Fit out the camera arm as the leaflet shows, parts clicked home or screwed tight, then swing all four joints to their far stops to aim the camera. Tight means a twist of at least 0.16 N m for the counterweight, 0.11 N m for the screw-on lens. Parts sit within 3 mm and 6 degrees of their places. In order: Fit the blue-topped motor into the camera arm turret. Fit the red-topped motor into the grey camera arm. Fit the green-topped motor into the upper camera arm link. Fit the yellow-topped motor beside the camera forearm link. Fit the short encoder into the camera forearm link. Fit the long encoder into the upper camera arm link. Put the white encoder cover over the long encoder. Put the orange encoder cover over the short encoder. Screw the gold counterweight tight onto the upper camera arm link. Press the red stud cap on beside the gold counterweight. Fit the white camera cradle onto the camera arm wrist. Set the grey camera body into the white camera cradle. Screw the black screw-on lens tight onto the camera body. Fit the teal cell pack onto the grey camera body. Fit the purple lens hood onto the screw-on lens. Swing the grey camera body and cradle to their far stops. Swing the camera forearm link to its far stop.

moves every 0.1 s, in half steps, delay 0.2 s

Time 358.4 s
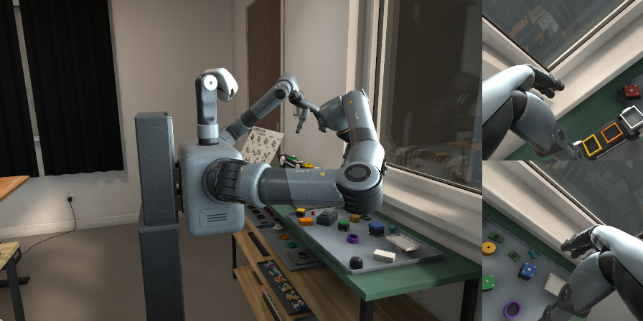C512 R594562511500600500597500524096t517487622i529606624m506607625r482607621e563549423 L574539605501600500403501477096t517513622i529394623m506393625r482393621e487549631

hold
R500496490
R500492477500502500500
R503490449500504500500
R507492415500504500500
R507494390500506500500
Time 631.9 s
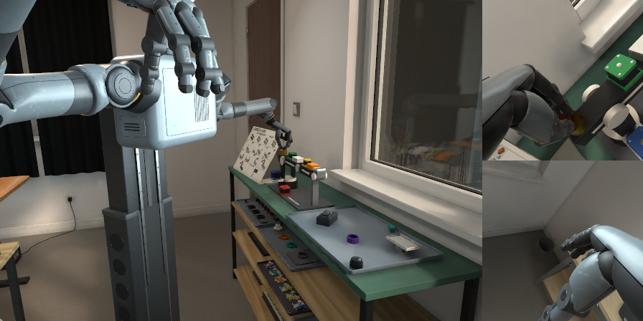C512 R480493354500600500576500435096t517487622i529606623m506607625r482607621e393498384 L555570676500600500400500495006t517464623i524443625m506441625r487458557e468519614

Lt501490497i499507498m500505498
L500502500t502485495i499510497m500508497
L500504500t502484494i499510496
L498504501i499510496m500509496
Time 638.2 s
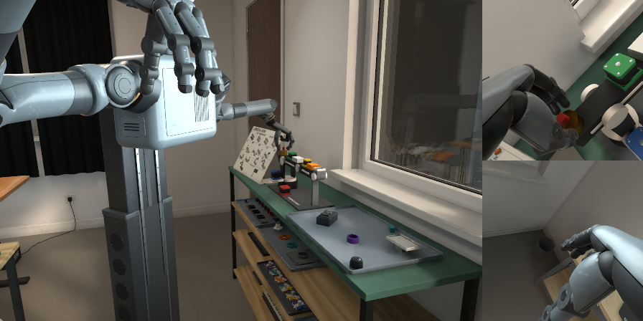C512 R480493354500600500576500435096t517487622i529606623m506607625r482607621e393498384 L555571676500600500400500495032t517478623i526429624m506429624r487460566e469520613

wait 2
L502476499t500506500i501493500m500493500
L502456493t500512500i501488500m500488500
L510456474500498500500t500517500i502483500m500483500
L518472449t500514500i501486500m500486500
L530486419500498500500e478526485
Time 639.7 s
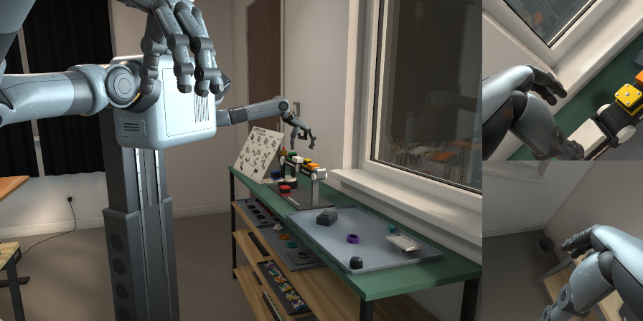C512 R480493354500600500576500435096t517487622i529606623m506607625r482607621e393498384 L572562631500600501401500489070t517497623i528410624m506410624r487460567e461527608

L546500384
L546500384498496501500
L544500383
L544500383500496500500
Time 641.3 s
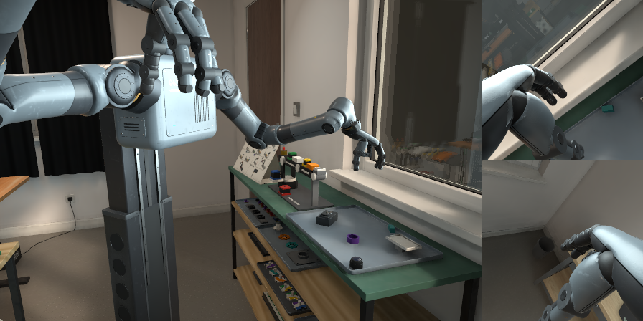C512 R480493354500600500576500435096t517487622i529606623m506607625r482607621e393498384 L611563531500600501403500476070t517497623i528410624m506410624r487460567e518542583

L534548409
L530562422500498500500e527502438
L526572433
L520580448
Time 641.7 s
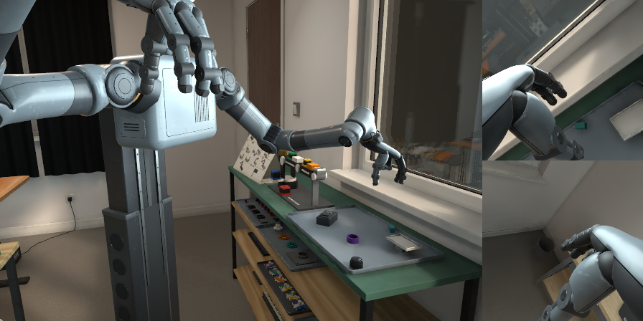C512 R480493354500600500576500435096t517487622i529606623m506607625r482607621e393498384 L619571509500600500403500474070t517497623i528410624m506410624r487460567e529543566

L516584456
L513586464
L511584468
L508574475
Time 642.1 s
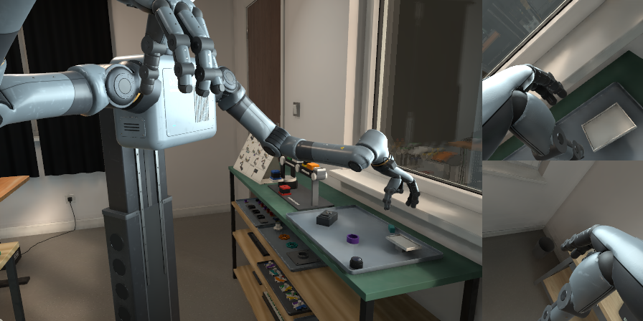C512 R480493354500600500576500435096t517487622i529606623m506607625r482607621e393498384 L624588498499600501404500473070t517497623i528410624m506410624r487460567e532544554

L506556482
L502532493
L500510500
L498502501499500498500
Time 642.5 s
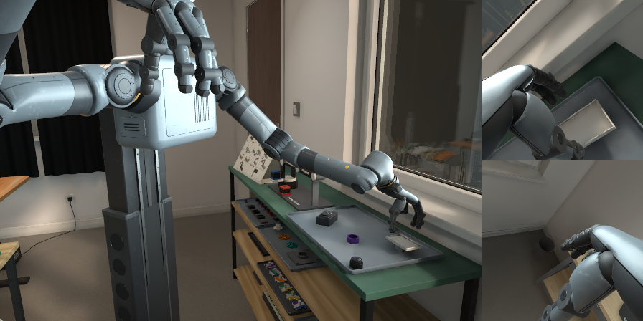C512 R480493354500600500576500435096t517487622i529606623m506607625r482607621e393498384 L626601493499600501404500473070t517497623i528410624m506410624r487460567e532545546

hold
L498504501
L499522498
L498542494
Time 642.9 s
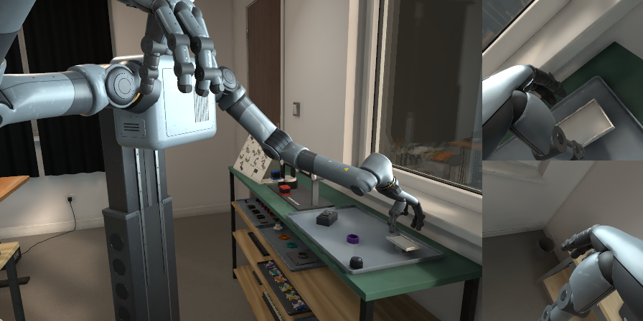C512 R480493354500600500576500435096t517487622i529606623m506607625r482607621e393498384 L626602493500600500404500473070t517497623i528410624m506410624r487460567e532545545

L498550494
L499546498
L498528501
hold
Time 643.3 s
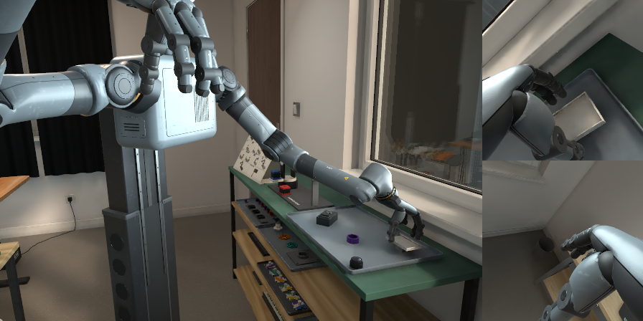C512 R480493354500600500576500435096t517487622i529606623m506607625r482607621e393498384 L625610492500600500404500473070t517497623i528410624m506410624r487460567e531546543

hold
hold
hold
L502502499t500493500i499507500m500506500
Lt500488500i499512500m500511500
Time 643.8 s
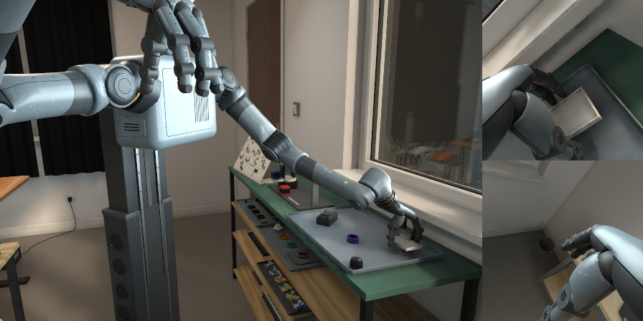C512 R480493354500600500576500435096t517487622i529606623m506607625r482607621e393498384 L625613492500600500404500473070t517497623i528410624m506410624r487460567e531546541

L502502499t500487500i499513500m500512500
Lt500488500i499512500m500512500
Lt501499500i500501500m500499500
Lt501493500i500501500m500500499r500500498
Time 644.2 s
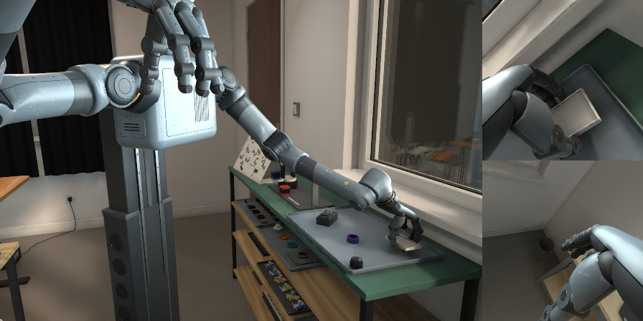C512 R480493354500600500576500435096t517487622i529606623m506607625r482607621e393498384 L625613492500600500404500473053t516488623i527419625m506419624r487460567e531546541

L500500500t501487499i500503500m500502499r500500497
L500496500t501486499i500505500m500505499
L500478503t501486498i499508499m500507499r500500497
L496458508500502500500i499509499m500508499r500500497e503498533
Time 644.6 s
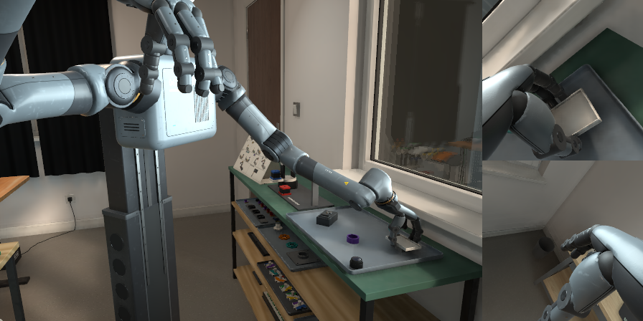C512 R480493354500600500576500435096t517487622i529606623m506607625r482607621e393498384 L625613492500600500404500473052t517488624i527419625m506418624r487460565e531546541

L485444532500514500500
L471438559500528500500m500507499r500500497
L459438586498540501500
L452442600500548503500
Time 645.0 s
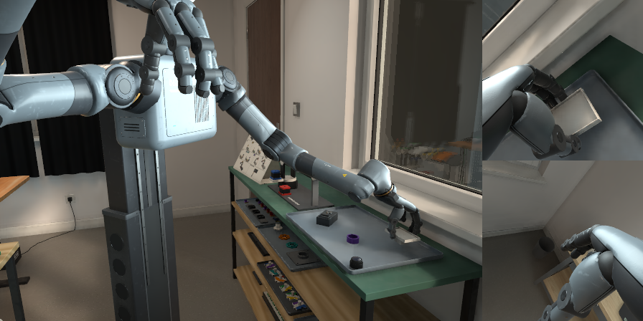C512 R480493354500600500576500435096t517487622i529606623m506607625r482607621e393498384 L624605494500600500403501477051t517487623i527420625m506419624r487460561e531546549

L448444605501552502500t501486499m500506499r500499498
L448446605501552502500e451438641
L447448606500552503500e451416634
R499500498 L447448604500552503500r500499498e451398621
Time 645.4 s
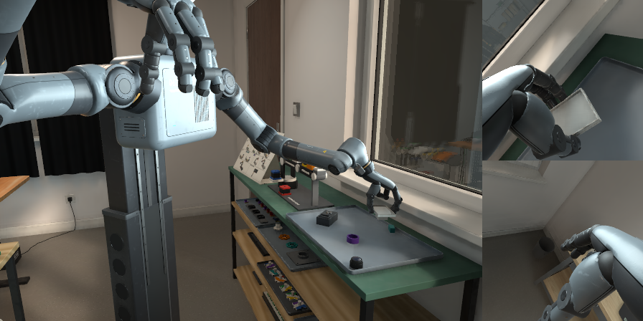C512 R480493354500600500576500435096t517487622i529606623m506607625r482607621e393498384 L615593515501600500401501510051t516487623i527420625m506419624r487460559e522543578

L447448604498554501500e451382608
L447446606500554503500e452370590
L447446606500552503500e451372567
L450446604500550503500e448400547
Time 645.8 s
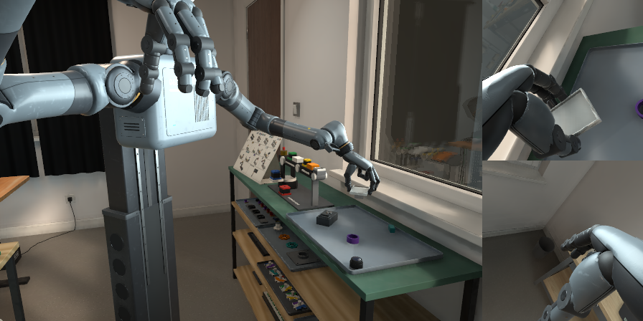C512 R480493354500600500576500435096t517487622i529606623m506607625r482607621e393498384 L603582537501600500412500547051t516487624i527420625m506419624r487458557e511522604

L450446604501552502500e438450532
L451446606500552500500
L452446607498550501500
R501500502 L453450604500548503500
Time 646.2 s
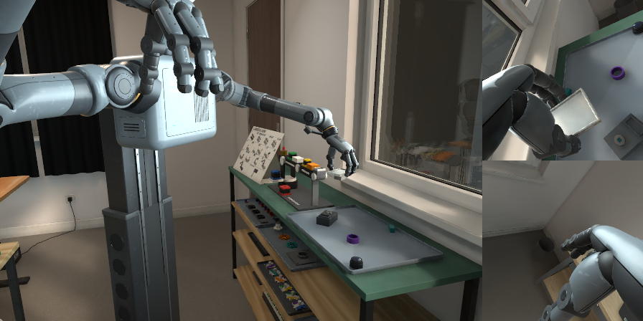C512 R480493354500600500576500435096t517487622i529606623m506607625r482607621e393498384 L592571559500600501436500577051t516487624i527420625m506419624r487458556e499503616

L461460585500542503500
L473472562500530503500
L486496537502516503500
L494516518501508502500
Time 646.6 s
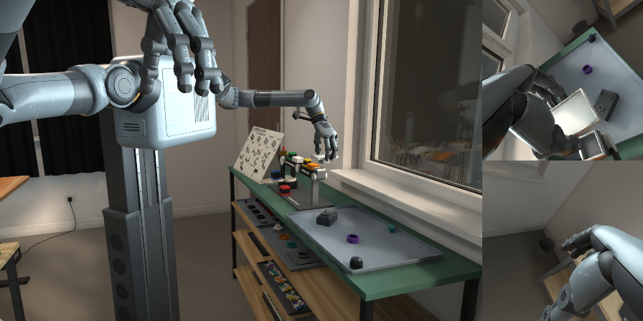C512 R480493354500600500576500435096t517487622i529606623m506607625r482607621e393498384 L582561580501600500466501594051t516487624i527420625m506419624r487458556e489506617

L498516507
L500506503501500502500
hold
hold
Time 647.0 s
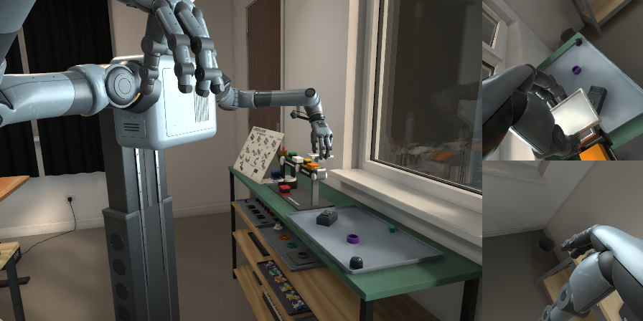C512 R480493354500600500576500435096t517487622i529606623m506607625r482607621e393498384 L580562584501600500474500597051t516487624i527420625m506419624r487458556e489507617

L502510499500498500500
L502520499e503498500
L502524499
L502524499500498500500
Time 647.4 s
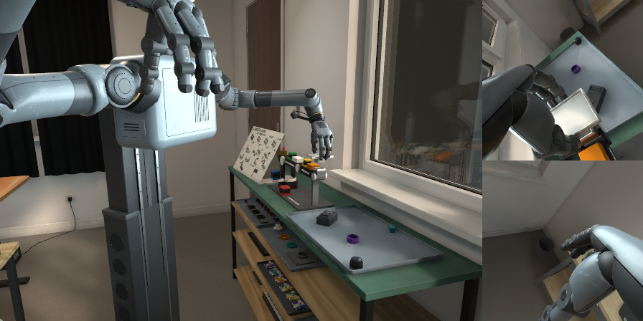C512 R480493354500600500576500435096t517487622i529606623m506607625r482607621e393498384 L580563585500600501473499596051t516487624i527420625m506419624r487458556e489507617

L503522500
L500520500
L500516500
L500516500
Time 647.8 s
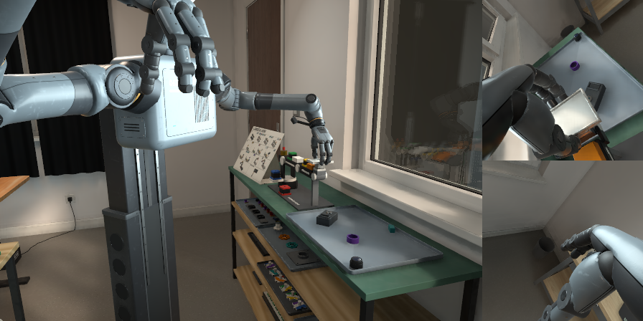C512 R480493354500600500576500435096t517487622i529606623m506607625r482607621e393498384 L580568584500600500472500596051t516487624i527420625m506419624r487458556e490507617

hold
R503500500 L504510499
hold
hold
